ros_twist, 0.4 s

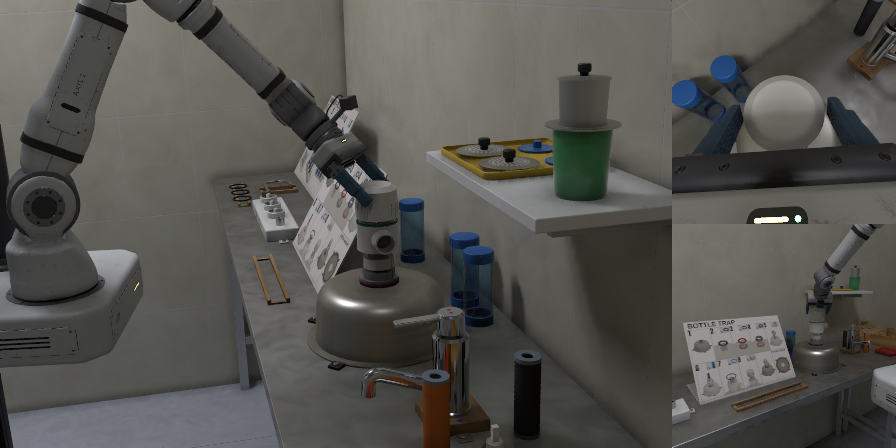R 628 75 1080, 63 -33 -70, -45 -89 1, 88. Base. Camera 541 -1383 1450, 1 96 -28, 100 -2 -5

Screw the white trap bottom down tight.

twist: {linear: {x: 0.000, y: 0.004, z: -0.005}, angular: {x: 0.10, y: 0.23, z: 0.38}}
gripper: {position: 0.088}
cmd_vel: {linear: {x: 0.000, y: 0.000}, angular: {z: 0.000}}
